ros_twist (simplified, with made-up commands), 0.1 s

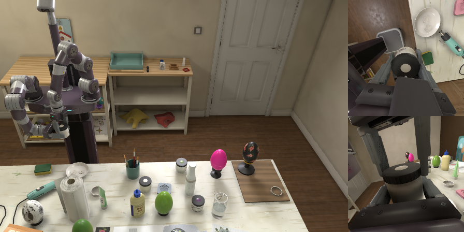R 300 56 222, 11 99 0, 99 -11 1, 73. L 299 42 268, 0 0 -100, 91 -41 0, 72. Base. Camera 1731 582 1407, -80 9 -59, 7 100 5

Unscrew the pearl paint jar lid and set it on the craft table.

right_twist: {linear: {x: 0.000, y: 0.000, z: 0.000}, angular: {x: 0.00, y: 0.00, z: 0.00}}
right_gripper: {position: 0.063}
left_twist: {linear: {x: 0.000, y: 0.000, z: 0.000}, angular: {x: 0.02, y: 0.00, z: 2.20}}
left_gripper: {position: 0.062}
cmd_vel: {linear: {x: 0.000, y: 0.000}, angular: {z: 0.00}}
